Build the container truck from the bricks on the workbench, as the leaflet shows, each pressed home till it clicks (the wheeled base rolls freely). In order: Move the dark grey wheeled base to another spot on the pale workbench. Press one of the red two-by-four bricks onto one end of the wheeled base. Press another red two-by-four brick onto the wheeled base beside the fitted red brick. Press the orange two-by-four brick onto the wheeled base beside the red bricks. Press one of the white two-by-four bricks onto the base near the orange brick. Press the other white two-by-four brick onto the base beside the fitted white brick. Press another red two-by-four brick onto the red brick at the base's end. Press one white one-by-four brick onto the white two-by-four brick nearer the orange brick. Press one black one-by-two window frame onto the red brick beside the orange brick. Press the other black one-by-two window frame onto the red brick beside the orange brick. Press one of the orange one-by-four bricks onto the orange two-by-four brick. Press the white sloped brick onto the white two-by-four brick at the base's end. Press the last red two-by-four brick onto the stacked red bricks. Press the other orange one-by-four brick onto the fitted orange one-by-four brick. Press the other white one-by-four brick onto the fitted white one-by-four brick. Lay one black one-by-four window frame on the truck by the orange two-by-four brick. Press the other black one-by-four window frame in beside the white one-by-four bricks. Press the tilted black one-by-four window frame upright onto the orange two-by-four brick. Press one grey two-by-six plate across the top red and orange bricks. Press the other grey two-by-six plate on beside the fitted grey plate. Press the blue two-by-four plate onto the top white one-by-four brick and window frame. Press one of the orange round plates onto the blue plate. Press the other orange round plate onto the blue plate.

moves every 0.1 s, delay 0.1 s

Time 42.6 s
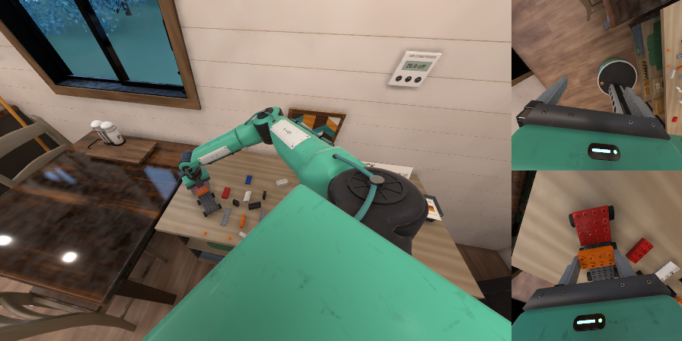C549 R433680373500600501583499556063e515582371 L376577222500600501570499571110e375539131 E454549

hold
R502500501
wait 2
R502499500
hold
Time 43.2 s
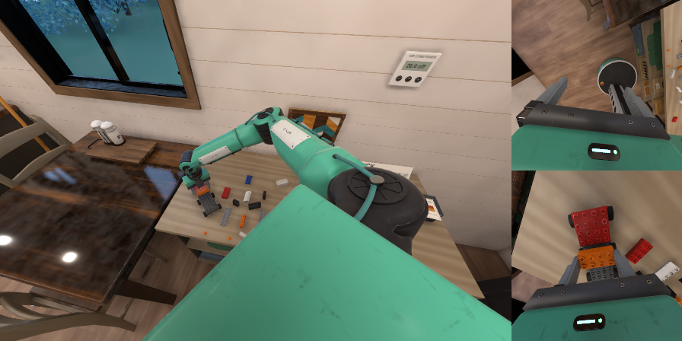C549 R433681374500600501583499556063e515582372 L376577222500600501570499571110e375539131 E454549

hold
R501504500
R502509500499500501500
R502512500
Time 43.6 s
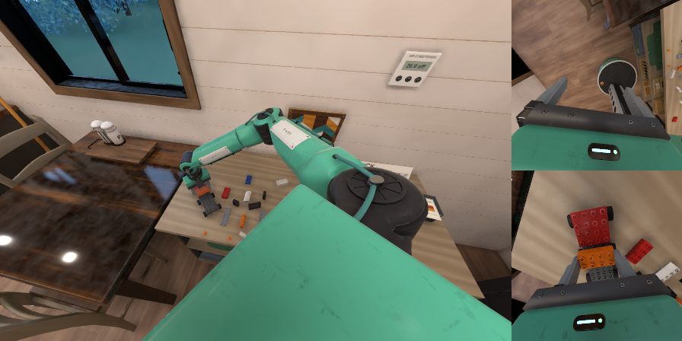C549 R433682374500600501583500556063e515583371 L376577222500600501570499571110e375539131 E454549

R502511500
R501509500
R500507501
R499505501
